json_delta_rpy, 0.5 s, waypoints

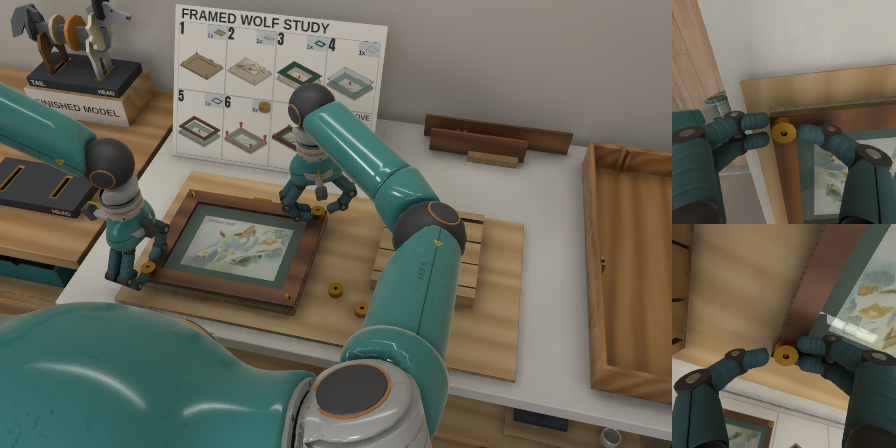R 588 -48 841, 0 -1 -100, -42 91 -1, 27, tips 0 -23 129, 12 21 130, -12 22 131. L 398 200 840, 0 0 -100, 99 -16 0, 27, tips 0 22 129, 12 -22 130, -12 -22 131. Base. Camera -155 -275 1636, 66 18 -73, 24 -97 -2

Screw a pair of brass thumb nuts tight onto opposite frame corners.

{"right": {"position": {"x": 2.6, "y": -1.5, "z": 0.9}, "rotation": {"roll": 0.9, "pitch": 0.5, "yaw": 63.7}, "thumb": {"thumb_x": 0.0, "thumb_y": -0.4, "thumb_z": 0.2}, "index": {"index_x": 0.0, "index_y": -0.1, "index_z": 0.1}, "middle": {"middle_x": 0.0, "middle_y": 0.1, "middle_z": -0.1}}, "left": {"position": {"x": -2.1, "y": -0.6, "z": -0.1}, "rotation": {"roll": 0.2, "pitch": -0.3, "yaw": 63.7}, "thumb": {"thumb_x": 0.0, "thumb_y": -0.1, "thumb_z": 0.0}, "index": {"index_x": 0.0, "index_y": -0.1, "index_z": -0.1}, "middle": {"middle_x": 0.0, "middle_y": -0.1, "middle_z": -0.1}}}
